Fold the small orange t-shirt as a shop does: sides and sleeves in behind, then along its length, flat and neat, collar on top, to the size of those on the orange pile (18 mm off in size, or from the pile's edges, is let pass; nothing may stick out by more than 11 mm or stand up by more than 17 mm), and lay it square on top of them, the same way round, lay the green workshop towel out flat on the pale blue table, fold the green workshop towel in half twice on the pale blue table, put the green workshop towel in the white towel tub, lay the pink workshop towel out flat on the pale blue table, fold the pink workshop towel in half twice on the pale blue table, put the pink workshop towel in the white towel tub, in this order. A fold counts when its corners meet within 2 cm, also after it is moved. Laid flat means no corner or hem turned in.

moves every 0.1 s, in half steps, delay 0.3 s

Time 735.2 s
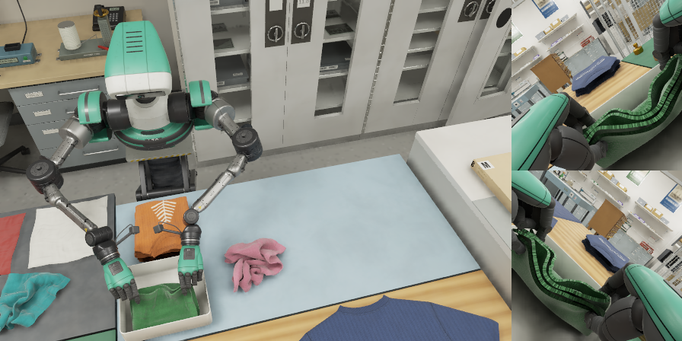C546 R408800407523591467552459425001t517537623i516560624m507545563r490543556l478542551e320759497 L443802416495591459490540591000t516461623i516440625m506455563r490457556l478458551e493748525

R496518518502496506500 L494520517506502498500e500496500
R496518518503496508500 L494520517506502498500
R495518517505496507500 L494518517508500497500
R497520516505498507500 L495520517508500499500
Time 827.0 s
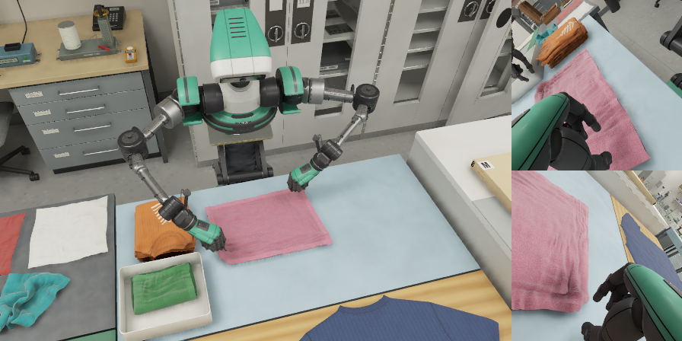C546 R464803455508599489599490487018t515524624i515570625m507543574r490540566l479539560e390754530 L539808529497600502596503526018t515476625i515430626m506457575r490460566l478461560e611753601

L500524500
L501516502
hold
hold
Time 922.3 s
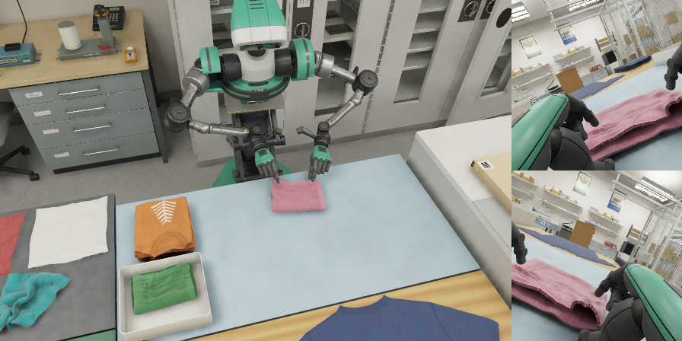C546 R521812544537575445506439421032t515514624i515579625m506543574r490540566l479539560e421763581 L556812547473575440494561579032t515486624i515421626m506456574r490460566l478461560e623773657

L500500500
R500500500
R499502498498498501500 L502502499498500501500
R499502496496498500500 L501504497496500501500
R500504496 L502506495496500500500
R502504493497500499500 L502504493
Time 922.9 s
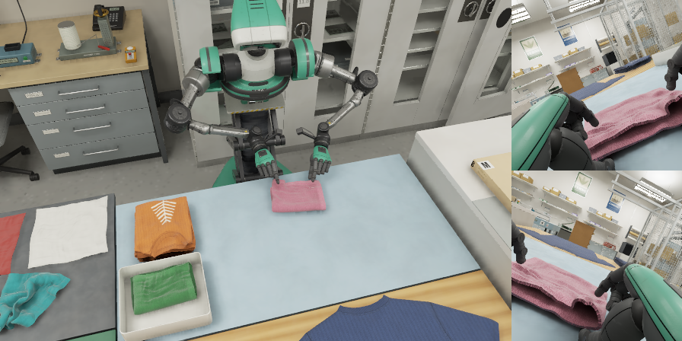C546 R521812544537575445506439421032t515514624i515579625m506543574r490540566l479539560e421763581 L556812546473575440493561579032t515486624i515421626m506456574r490460566l478461560e623773657

R503502490498500501500 L503502490
R500500489 L502502489498500501500
R502500489 L501502487
R501500487 L501502487t499502501
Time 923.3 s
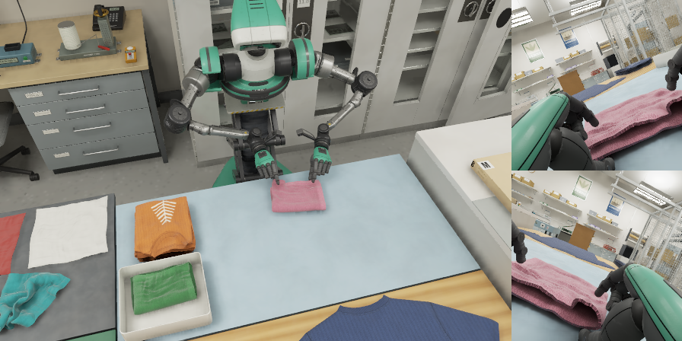C546 R521813542538573443507437423032t515515624i515579625m506543574r490540566l479539560e422764581 L556812545473574438494563577031t516485624i515421626m506456574r490460566l478461560e623774657

R501500487 L501502487
R500500487 L501502487
R500500487t499500500 L500502487t498503500
R500500489 L500502487t498504500
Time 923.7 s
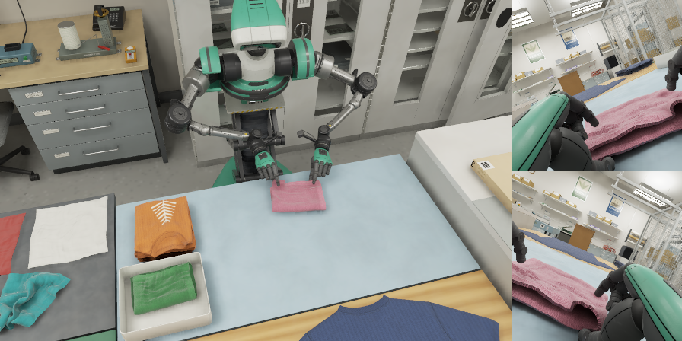C546 R521813540537573443507437423032t515515624i515579625m506543574r490540566l479539560e422763581 L556812543472573437493563577030t516484624i515421626m506456574r490460566l478461560e622775655

R501500491 L501502491
L502502493t499504500
R501500497t500499501
hold
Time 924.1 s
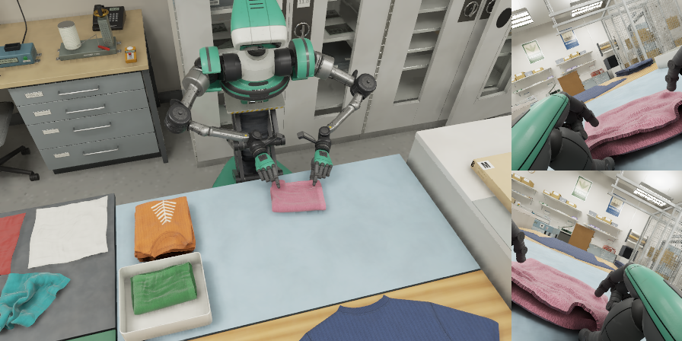C546 R521813538537573443507437423032t515515624i515579625m506543574r490540566l479539560e422763581 L556812541472573438493563577030t515484625i515421626m506456574r490460566l478461560e622776654

Lt498504500
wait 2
R499498498t500498500 L499502498
R499496498 L499498498t498504500
R500492496 L500494496
R500488494t500500499e501488497 L500490496
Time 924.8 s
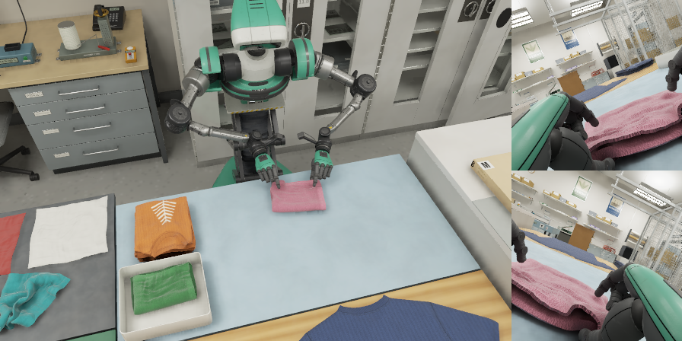C546 R521813537537573443507437423031t515515625i515579625m506543574r490540566l479539560e422763581 L556812540472573438493563577031t515485624i515421626m506456574r490460566l478461560e622776653

R502484493 L500486496
R502484493 L500484494502500499500t501499500
R501486491 L501484491t501497500
R500486487 L500486489e502488489
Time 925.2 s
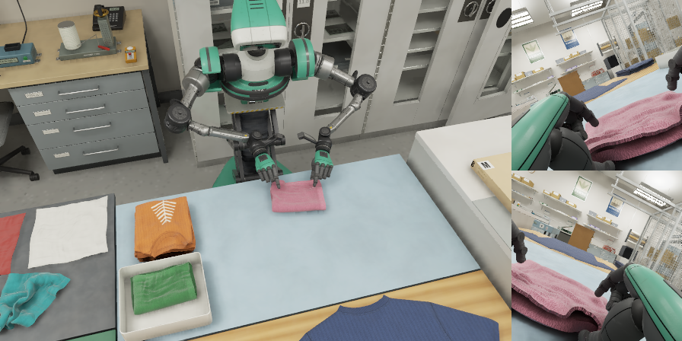C546 R521811536537573443507437423033t515514624i515579625m506543574r490540566l479539560e422761580 L556811539473573438493563577035t514489624i515421626m506456574r490460566l478461560e622776653

R500490487 L500492487
R501494487 L501494485
R501498487 L501498487
R501498487 L501498487
